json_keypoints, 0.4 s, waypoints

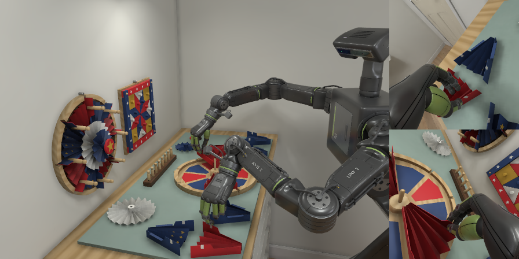R 596 -260 943, 1 0 -100, 86 51 0, 0, tips 15 42 124, 24 53 125, 6 54 125, -10 42 56, -22 42 51. L 540 252 932, 0 0 -100, -60 -80 0, 15, tips 15 -32 124, 24 -62 125, 7 -62 125, -10 -40 66, -21 -39 60. Base. Camera 525 1135 1511, 7 -95 -32, -100 -6 -3
{"right": {"points": [595.7, -259.6, 1063.3, 587.8, -265.0, 943.2, 605.0, -254.8, 943.3], "thumb": [15.4, 41.9, 124.3], "index": [23.9, 53.3, 125.3], "middle": [6.3, 53.5, 124.7], "ring": [-10.0, 42.0, 56.0], "little": [-22.0, 41.8, 50.8]}, "left": {"points": [540.1, 251.0, 1052.2, 530.0, 237.7, 932.1, 550.9, 265.3, 932.3], "thumb": [14.7, -32.2, 123.9], "index": [24.1, -61.9, 125.2], "middle": [6.6, -62.0, 125.0], "ring": [-9.8, -40.4, 65.8], "little": [-21.3, -38.6, 59.6]}, "base": [0.0, 0.0, 0.000]}

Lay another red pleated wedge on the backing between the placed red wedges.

{"right": {"points": [597.8, -265.8, 1042.0, 589.3, -267.5, 921.9, 606.5, -257.3, 922.2], "thumb": [17.1, 53.8, 120.1], "index": [22.1, 47.9, 123.0], "middle": [6.0, 48.3, 122.3], "ring": [-10.5, 41.5, 56.6], "little": [-21.5, 41.4, 51.0]}, "left": {"points": [537.5, 251.6, 1026.3, 527.7, 238.6, 906.2, 547.7, 265.6, 906.4], "thumb": [14.7, -33.8, 123.9], "index": [24.1, -59.4, 125.2], "middle": [6.6, -60.1, 124.9], "little": [-21.1, -38.6, 59.7]}}
